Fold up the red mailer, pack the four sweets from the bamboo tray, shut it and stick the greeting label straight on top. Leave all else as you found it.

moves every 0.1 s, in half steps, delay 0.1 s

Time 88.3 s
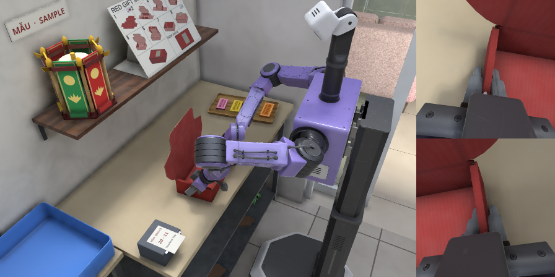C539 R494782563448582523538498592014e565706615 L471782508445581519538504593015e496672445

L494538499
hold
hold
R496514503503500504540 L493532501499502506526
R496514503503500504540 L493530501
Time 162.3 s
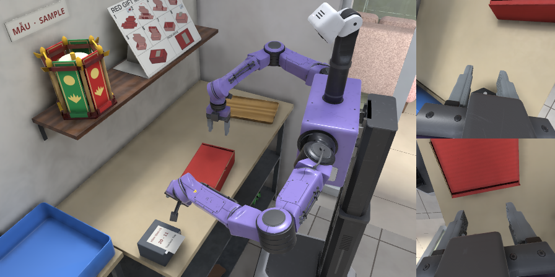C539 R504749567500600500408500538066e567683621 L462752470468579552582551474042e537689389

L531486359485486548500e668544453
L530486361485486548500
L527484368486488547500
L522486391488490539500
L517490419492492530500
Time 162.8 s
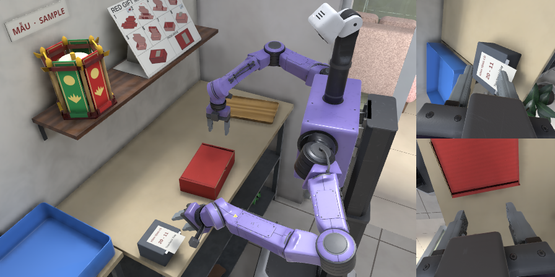C539 R504749567500600500408500538066e567683621 L468748440436566539561575474042e573698379

L509496453494494517500
L503498479
hold
hold
hold
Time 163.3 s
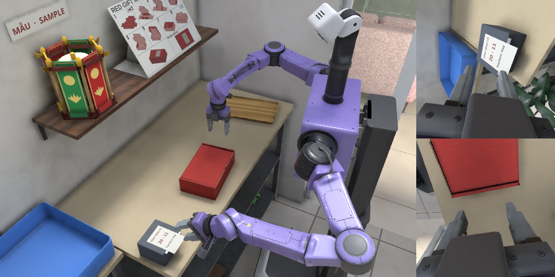C539 R504749567500600500408500538066e567683621 L470747432428560535554580473042e586701380

L503520499504500506508
L504540500507500512500
L507562499512500521500
L506568501513500524500
L501568503511500523500
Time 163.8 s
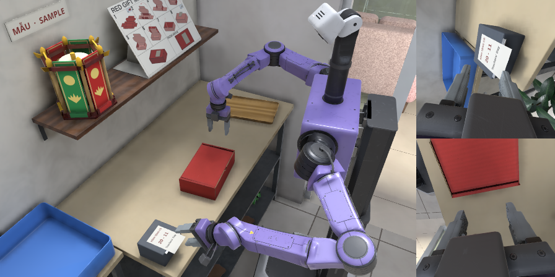C539 R504749567500600500408500538066e567683621 L471754432424552538547585477050e587703380

L491560509509500518500
L480544514
L472528517
L470514516
L471506513500500500500
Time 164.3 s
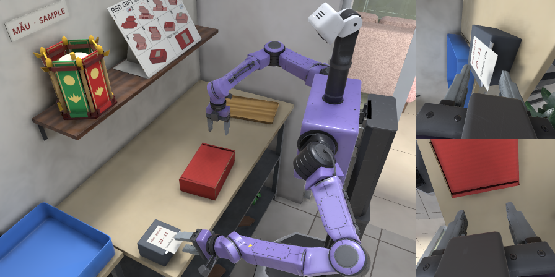C539 R504749567500600500408500538066e567683621 L467765435419543540538590482050e586713383

L482502509
L491500505
hold
hold
hold
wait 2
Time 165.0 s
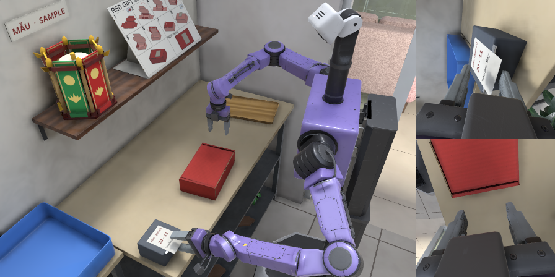C539 R504749567500600500408500538066e567683621 L464766436419543540538590482050e583716384

L502500501
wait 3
L500500500500500500460
L500500500500500500460
L500500500500500500468
hold
hold
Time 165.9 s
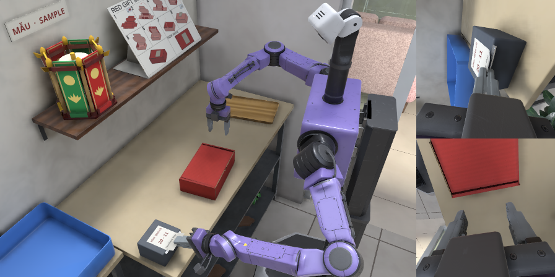C539 R504749567500600500408500538066e567683621 L464766436419543540538591482000e583717384

hold
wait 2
L500498500
L500490500496500494500
L497482501494500486500e492494498
L495476502490500480500
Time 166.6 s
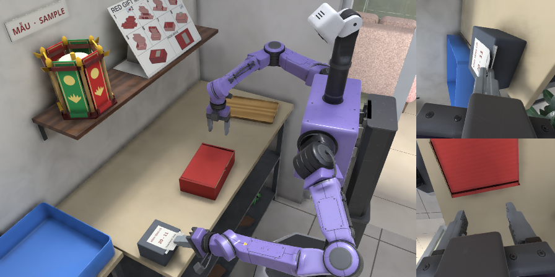C539 R503749567500600500408500538066e567683621 L464765436420545540540589480000e583716384

L494472504491500478500
L494470504489500477500
L494470504487500476500
L491466505486500473500
L490458506487500471500
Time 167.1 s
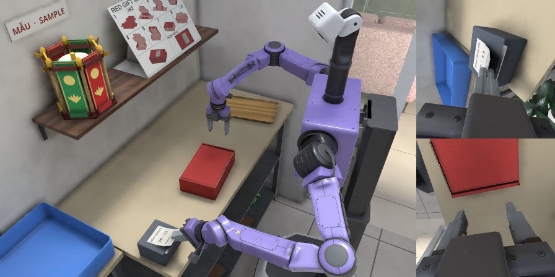C539 R504749567500600500408500538066e567682621 L463759437429561535555579473000e577712382

L486448506483500467500
L483438507481500462500
L479426512477500455500
L479418521478500454500
L491422551480500459500
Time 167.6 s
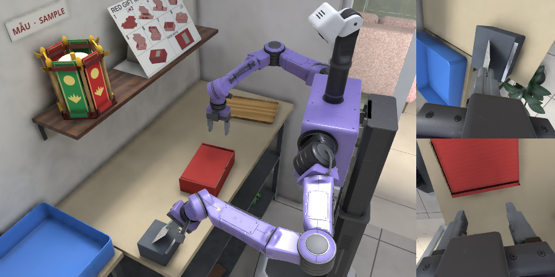C539 R504749567500600500408500538066e567682621 L459746438449582525574557464000e561701380

L506436583485500468500
L526462611489498481500
R502500501 L539484626496496494500
L545500631501496503500
L547504632
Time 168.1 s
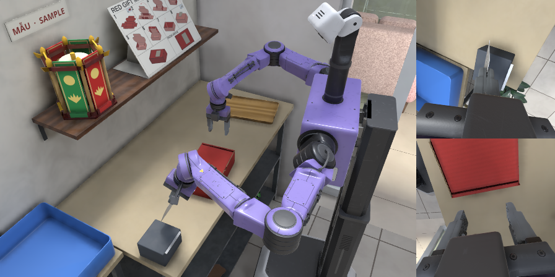C539 R504749567500600500408500538066e567682621 L463736459464592517583540461000e540687387

L547506632503498504500
L548504635503498504500
L548504635504498506500
L548504635504498506500e427456585
L547504632505498504500
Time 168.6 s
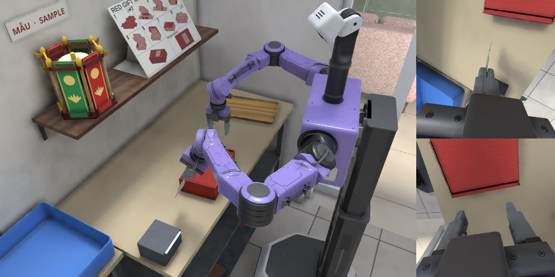C539 R504749567500600500408500538066e567682621 L473737488460590517582543463000e525676399

L547506632505498504500
L546506629504498506500
L545506622505498509500e452468617
L540506609507498512500e463480607
L537508596509500518500e472492593
